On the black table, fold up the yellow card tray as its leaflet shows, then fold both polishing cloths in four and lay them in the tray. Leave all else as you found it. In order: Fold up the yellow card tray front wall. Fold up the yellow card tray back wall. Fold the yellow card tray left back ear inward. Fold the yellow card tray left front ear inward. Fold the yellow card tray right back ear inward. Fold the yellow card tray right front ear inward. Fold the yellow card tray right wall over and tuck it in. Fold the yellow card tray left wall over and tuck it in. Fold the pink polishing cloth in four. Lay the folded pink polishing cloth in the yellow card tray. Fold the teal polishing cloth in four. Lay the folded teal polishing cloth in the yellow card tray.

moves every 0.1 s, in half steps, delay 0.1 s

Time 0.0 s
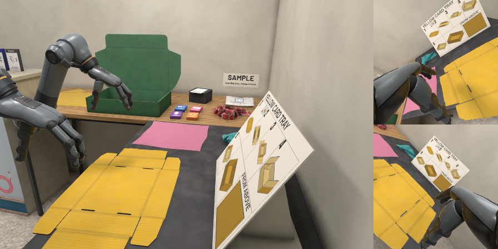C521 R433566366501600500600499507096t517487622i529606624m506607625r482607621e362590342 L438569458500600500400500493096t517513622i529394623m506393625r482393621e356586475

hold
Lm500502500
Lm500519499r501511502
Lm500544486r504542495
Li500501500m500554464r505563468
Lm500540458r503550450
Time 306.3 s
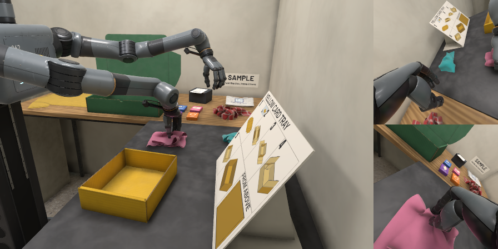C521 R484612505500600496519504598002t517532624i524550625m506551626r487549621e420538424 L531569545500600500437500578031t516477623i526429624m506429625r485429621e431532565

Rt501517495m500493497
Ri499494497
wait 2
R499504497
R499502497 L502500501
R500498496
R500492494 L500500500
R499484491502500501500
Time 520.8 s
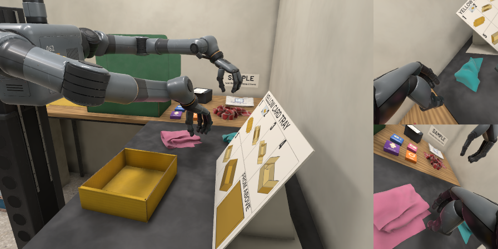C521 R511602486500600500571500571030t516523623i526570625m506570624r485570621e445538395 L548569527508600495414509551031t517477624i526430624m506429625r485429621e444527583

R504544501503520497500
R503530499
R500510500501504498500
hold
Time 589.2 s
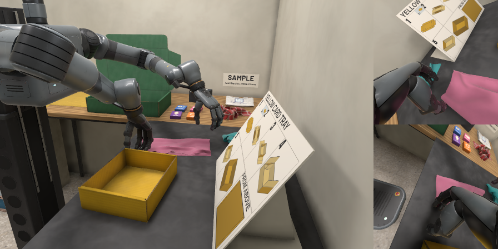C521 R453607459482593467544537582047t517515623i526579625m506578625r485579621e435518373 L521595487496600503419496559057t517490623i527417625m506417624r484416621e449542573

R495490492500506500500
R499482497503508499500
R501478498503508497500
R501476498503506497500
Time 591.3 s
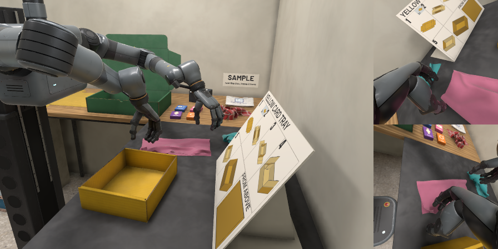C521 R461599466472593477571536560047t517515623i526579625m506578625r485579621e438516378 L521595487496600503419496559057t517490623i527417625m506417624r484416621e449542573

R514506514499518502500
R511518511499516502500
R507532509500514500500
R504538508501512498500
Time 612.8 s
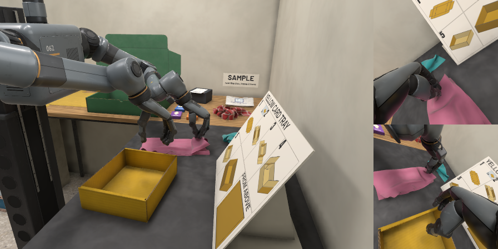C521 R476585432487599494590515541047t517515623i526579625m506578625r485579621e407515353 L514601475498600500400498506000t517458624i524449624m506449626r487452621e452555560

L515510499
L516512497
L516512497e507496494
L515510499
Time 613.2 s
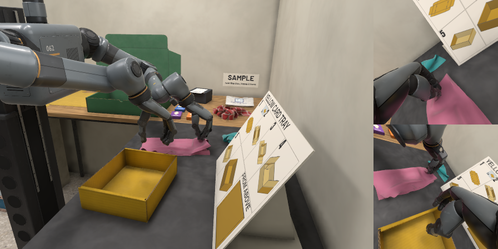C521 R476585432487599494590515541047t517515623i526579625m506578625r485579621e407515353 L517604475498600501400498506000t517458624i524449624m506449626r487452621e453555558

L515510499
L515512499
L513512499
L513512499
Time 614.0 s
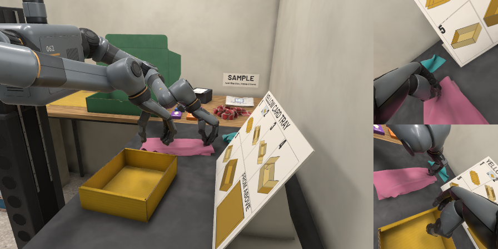C521 R476585432487599494590515541047t517515623i526579625m506578625r485579621e407515353 L523609474498600501400498506000t517458624i524449624m506449626r487452621e454556555

L506510500
L506510500
L504506500
hold
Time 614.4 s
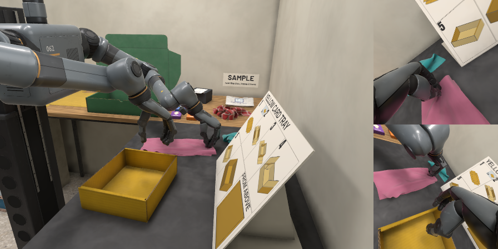C521 R476585432487599494590515541047t517515623i526579625m506578625r485579621e407515353 L525611474498600501400498506000t517458624i524449624m506449626r487452621e454556554

hold
L496500500
L494500500
L494502500
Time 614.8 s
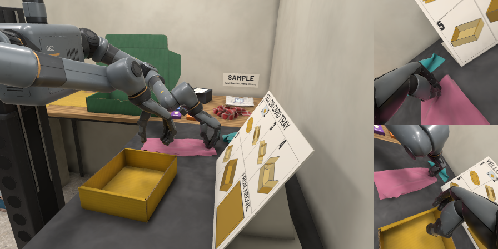C521 R476585432487599494590515541047t517515623i526579625m506578625r485579621e407515353 L524611474498600501400498506000t517458624i524449624m506449626r487452621e453557554

L491502501
L491502501
L491500501
L491500501
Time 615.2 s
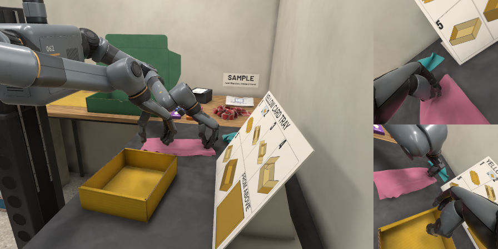C521 R476585432487599494590515541047t517515623i526579625m506578625r485579621e407515353 L522612474498600501400498506000t517458624i524449624m506449626r487452621e453557555

L492502499
L494502500
hold
hold
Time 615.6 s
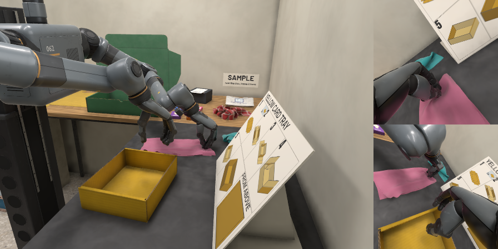C521 R476585432487599494590515541047t517515623i526579625m506578625r485579621e407515353 L521612474498600501400498506000t517458624i524449624m506449626r487452621e452558556

hold
Lt501490496i500503499m500504497r500497500
Lt500507500i501489502m500490500r499486502
Lt500519500i502476501m500471501r497471501
Lt500528501i502475501m500472501r497469499
Lt499526499i502484499m500483498
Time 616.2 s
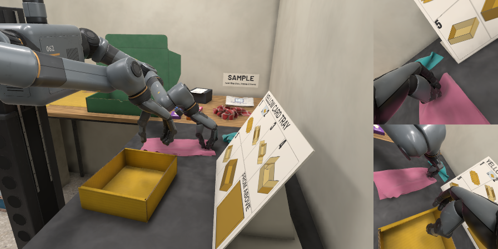C521 R476585432487599494590515541047t517515623i526579625m506578625r485579621e407515353 L521612474498600501400498506022t517469624i525432626m506430627r485431623e452558556

Lt499516499i501489499m500491497
hold
hold
Li500498500m500499500
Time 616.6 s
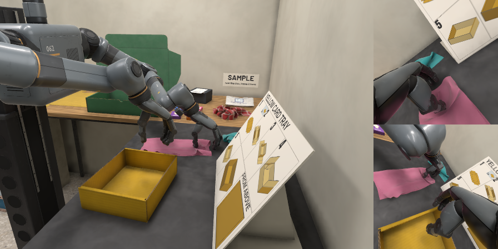C521 R476585432487599494590515541047t517515623i526579625m506578625r485579621e407515353 L521612474498600501400498506056t516490624i527418625m506417624r484416621e452557556

hold
L498498499
L498496499
L500494500
L500490500
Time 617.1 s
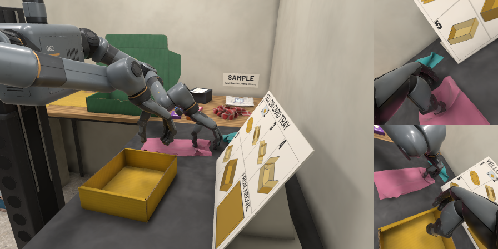C521 R476585432487599494590515541047t517515623i526579625m506578625r485579621e407515353 L521611474498600501400498506058t516491623i527417625m506416625r484416621e452557556

L500488500
L498486499
L498486499
L498486499
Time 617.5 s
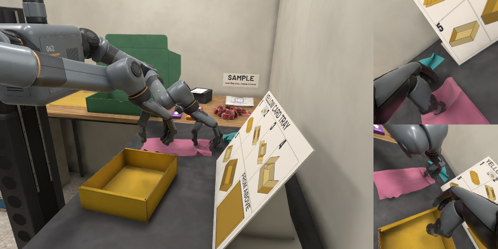C521 R476585432487599494590515541047t517515623i526579625m506578625r485579621e407515353 L521609474498600501400498506058t516491623i527417625m506416625r484416621e453557556

L500486500
L500488500
L500492500
L500494500
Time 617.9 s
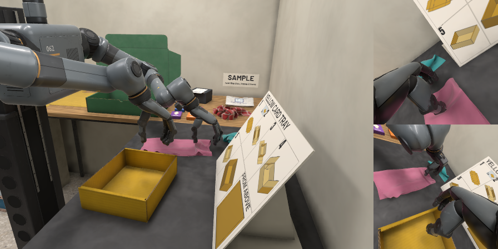C521 R476585432487599494590515541047t517515623i526579625m506578625r485579621e407515353 L521606474498600501400498506058t516491623i527417625m506416625r484416621e453556556

hold
hold
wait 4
L497508501
L496514500e499500502
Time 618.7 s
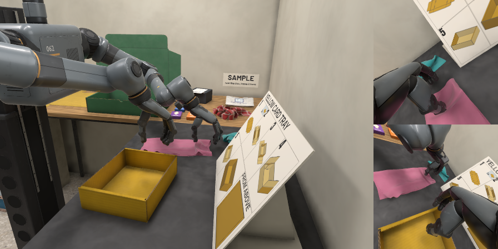C521 R476585432487599494590515541047t517515623i526579625m506578625r485579621e407515353 L521606474498600501400498506058t516491623i527417625m506416625r484416621e453556556

L496518500
L497518503
L495520502
L497516501
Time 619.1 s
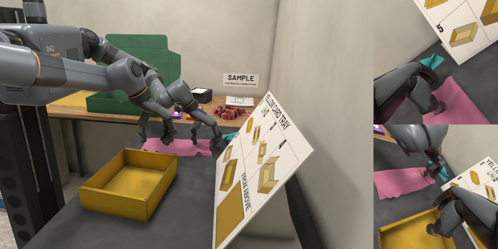C521 R476585432487599494590515541047t517515623i526579625m506578625r485579621e407515353 L520610475498600501400498506058t516491623i527417625m506416625r484416621e452557557

L497514501
L497512501
L497512501t501499500
L499510502
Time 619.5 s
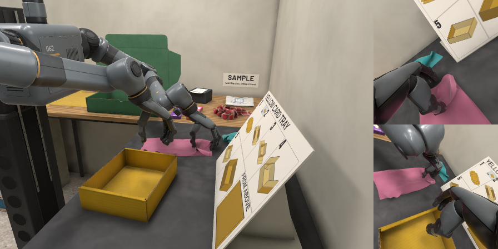C521 R476585432487599494590515541047t517515623i526579625m506578625r485579621e407515353 L519613475498600501400498506058t516491623i527417625m506416625r484416621e452558556

hold
hold
hold
hold
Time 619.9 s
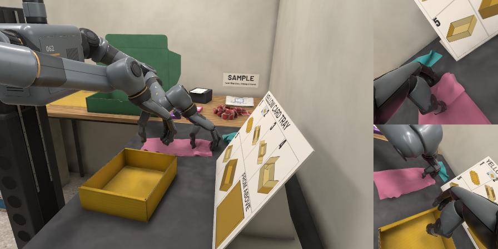C521 R476585432487599494590515541047t517515623i526579625m506578625r485579621e407515353 L519613475499600501400499506058t517490623i527416625m506416624r484416621e451558557

L500504500499500502500
hold
L500506500501500503500
hold
hold
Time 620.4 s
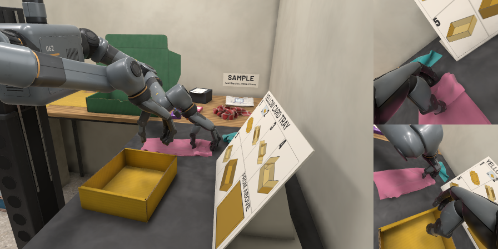C521 R476585432487599494590515541047t517515623i526579625m506578625r485579621e407515353 L519613475498600501400498506057t517490623i527417625m506416624r484416621e452558556

Lt500494500i500505500m500506500r501506500
L497506501t500488500i499511500m500511500r501511500
Lt500488500i499512500m500512500r501512500
L496506500500500504500t500489500i499512500m500511500r501510500
Lt500498500i499506499m500505500r500505500
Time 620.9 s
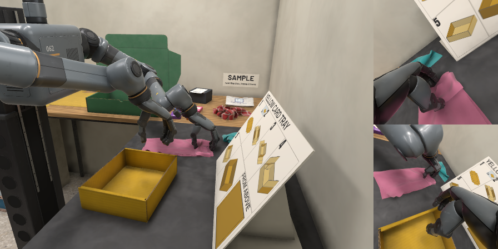C521 R476585432487599494590515541047t517515623i526579625m506578625r485579621e407515353 L519613475498600500400498506037t517480624i526424625m506427624r485428621e452558556

Lt500498500i499507499m500503500r500503500
L496506500t500501500i500502500r500503500
Lt500496499i500504499r500504500
L495506502t501491498i499507499m500503499
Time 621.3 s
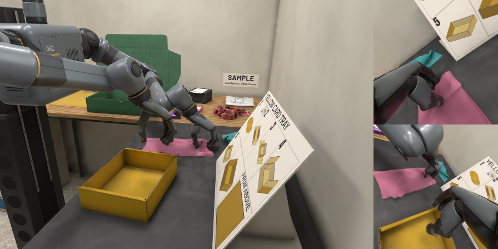C521 R476585432487599494590515541047t517515623i526579625m506578625r485579621e407515353 L519613475497600500400497506031t517477624i526427625m506432625r486433621e452558556

Lt501489498i499508499r500502500
Li499506499m500503499r500502500
L497504501t500494499i500505499m500503500r500502500
Lm500503500r500503500
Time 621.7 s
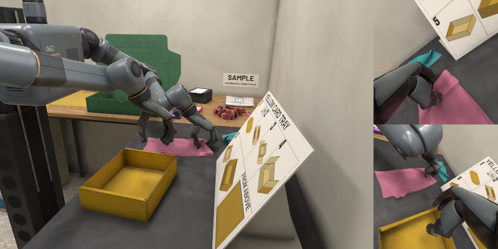C521 R476585432487599494590515541047t517515623i526579625m506578625r485579621e407515353 L518614475497600500400497506016t518467622i525434624m506435624r486436621e451558557

Lt500499500i500502500r500503500
Lt500502501r500503500
Lt499503501i500500501
Lt499504501i500499501r500502500
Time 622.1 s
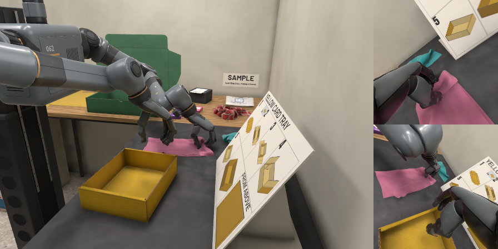C521 R476585432487599494590515541047t517515623i526579625m506578625r485579621e407515353 L518614475497600501400497506013t518467622i525437624m506437624r486439621e451558557

L498504499m500500501
hold
Lt500502501r500501500
Lm500501500
Lt500497500i500502500m500502500r500501500
Lt501492498i500504499m500503499r500501500
L497504501t501490497i500506499m500504499r500502500
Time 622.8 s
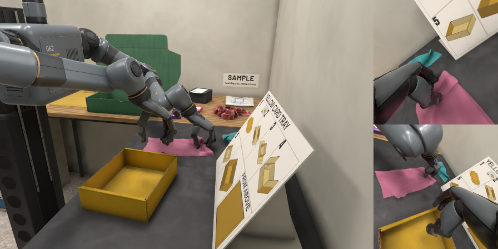C521 R476585432487599494590515541047t517515623i526579625m506578625r485579621e407515353 L518613475497600501400497506014t517468623i525437624m506438624r486441621e451558557

L497504501
hold
Lt500497500i500503500m500502500r500501500
L497504501499500502500t500497500r500501500
L496504500i500503499m500502499r500502500
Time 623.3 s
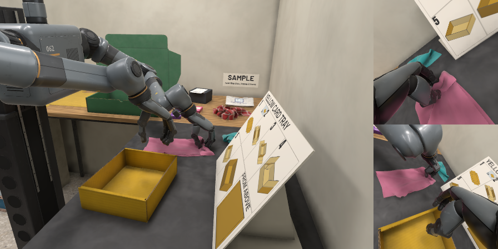C521 R476585432487599494590515541047t517515623i526579625m506578625r485579621e407515353 L518614475497600501400497506003t518461621i525441624m506442624r487443621e451558557

Lt500496499i500504499m500503499r500503500
Lt500496499
hold
Li500504499
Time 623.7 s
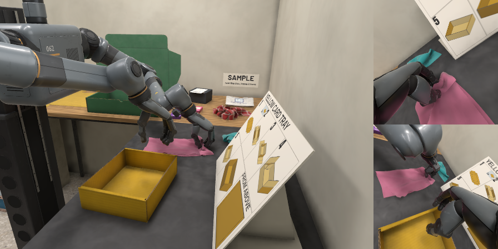C521 R476585432487599494590515541047t517515623i526579625m506578625r485579621e407515353 L517613475496600500400496506001t518460622i525442624m506443624r487446621e451558557

Lt500495499m500503500
Li500505499
Lm500503499r500501500
Lt500494498i500506498m500504498r500502500
Lm500504499
L497500501
L497494501
L498486499
